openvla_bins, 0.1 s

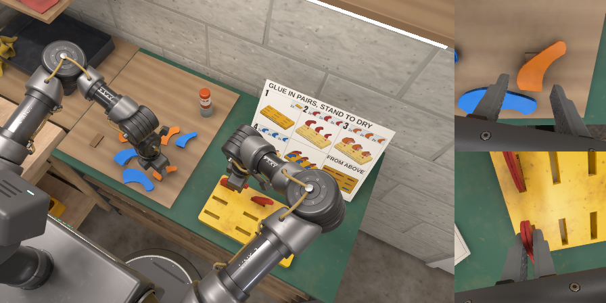R 43 102 1055, -1 44 90, -47 79 -40, 9. L -240 57 1140, -1 44 90, 75 60 -29, 52. Base. Camera 1116, 1 -44 -90

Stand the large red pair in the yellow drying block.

128 130 133 128 128 128 18 128 131 134 128 128 128 121 128 128 128
